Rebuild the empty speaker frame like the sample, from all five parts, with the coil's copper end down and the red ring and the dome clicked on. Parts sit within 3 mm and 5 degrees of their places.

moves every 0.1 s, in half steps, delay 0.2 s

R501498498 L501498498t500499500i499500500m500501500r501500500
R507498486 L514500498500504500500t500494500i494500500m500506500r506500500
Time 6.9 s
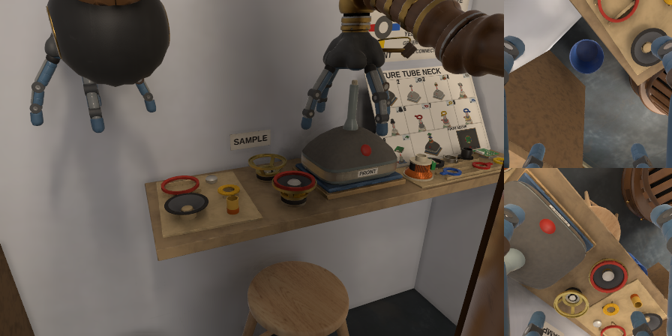C523 R553552444500600500408500460195t500390679i609500679m500609679r391500679e593514353 L417542428500600500592500540195t500610679i610500679m500390679r390500679e466502341

R519498465 L537504497500512500500t500488500i488500500m500512500r512500500
R530500446 L562508496500520500500t500489500i488500500m500512500r512500500
R536500433 L580510494500528500500t500492500i489500500m500511500r511500500
R539500428 L591512494500530500500t500495500i489500500m500511500r511500500
R541500427 L595512496500532500500t500495500i489500500m500511500r511500500
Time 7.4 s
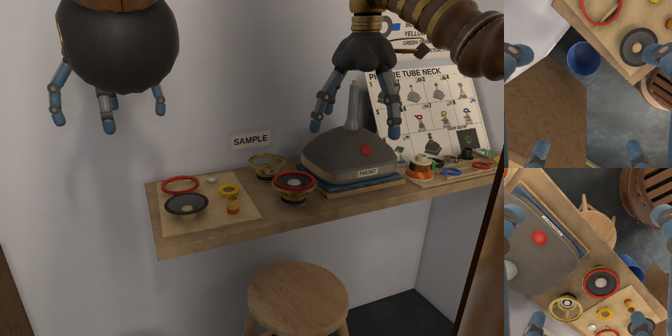C523 R558552436500600500408500460195t500390679i609500679m500609679r391500679e595515346 L427544428500600500596500529174t500597679i597500679m500403679r404500679e468503338

R540500428 L595514496500532500500t500494500i489500500m500511500r511500500
R538500429 L595516496501532498500t500492500i489500500m500511500r511500500
R538500429 L595514496501532498500t500492500i489500500m500512500r511500500
R539500428 L595514496500532500500t500491500i488500500m500512500r512500500
R537498427 L595514496500534500500t500491500i488500500m500512500r512500500
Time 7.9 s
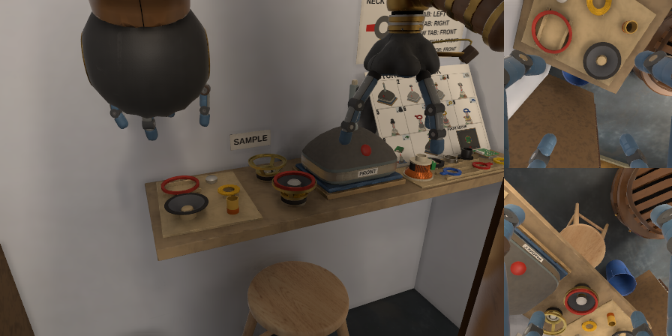C523 R569552416500600500408500460195t500390679i609500679m500609679r391500679e600514323 L453548427500600500600500498146t500587679i580500679m500421679r421500679e477508331

R538500429 L596514494499534497500t500491500i488500500m500512500r512500500
R530500441 L590512496499530497500t500491500i488500500m500512500r512500500
R521500455 L581512496501528498500t500491500i488500500m500512500r512500500
R515500474 L565510498501522498500t500489500i488500500m500512500r512500500
R505500489 L548506496501516498500t500488500i487500500m500512500r513500500
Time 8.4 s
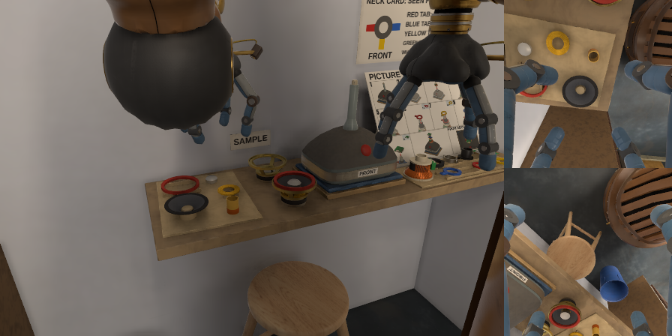C523 R578552398500600500408500460195t500390679i609500679m500609679r391500679e605508302 L479552427500600500594500467113t500572679i561500679m500439679r439500679e483509327

L528504498500510500500t500488500i487500500m500513500r513500500
L510502498t500487500i494500500m500506500r506500500
R499498497 Lt500487500i494500500m500506500r505500500
L499498497501500498500t500487500
Lt500493498i486500496m500514496r514500496
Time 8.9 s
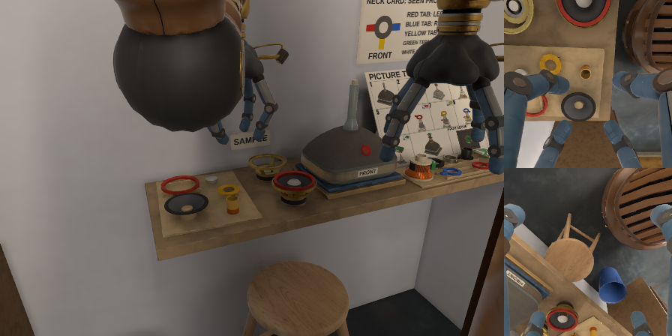C523 R580553396500600500408500460195t500390679i609500679m500609679r391500679e606507298 L488554427499600500590501457078t500552679i545500679m500455679r455500679e485510326

Lt500498500i499500500m500501500r501500500
L499498497t500499500
R500498496 L500496496
hold
Li501500500m500499500
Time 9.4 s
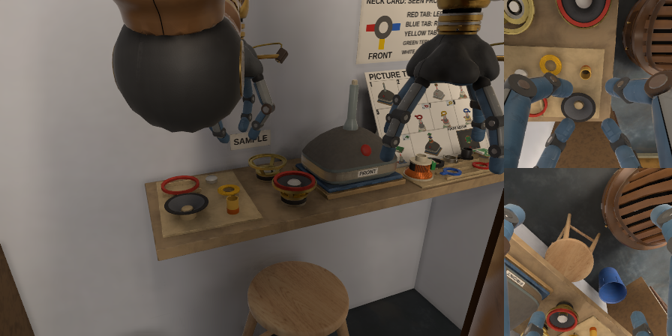C523 R580552396500600500408500460195t500390679i609500679m500609679r391500679e606507298 L488554427500600500590500457064t500543679i541500679m500459679r459500679e485510326

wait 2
L499500497
R501508498e505510504 L499508497e497508501
R499520497e505522504 L499520497e498520504
R499532497e501534503 L499532497e499532502
R501542498e500540500 L501542498e499538502
